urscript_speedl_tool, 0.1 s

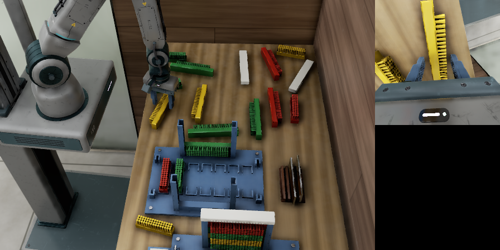R -132 1093 1068, -1 100 0, -93 -1 36, 52. Base. Camera 1928, -3 75 66, 100 4 0

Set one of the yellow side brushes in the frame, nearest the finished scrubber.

speedl(in_tool([-0.002, 0.001, 0.036, 0.00, 0.00, 0.00]), a=5)
rq_move(134)
set_base([0.000, 0.000, 0.00])
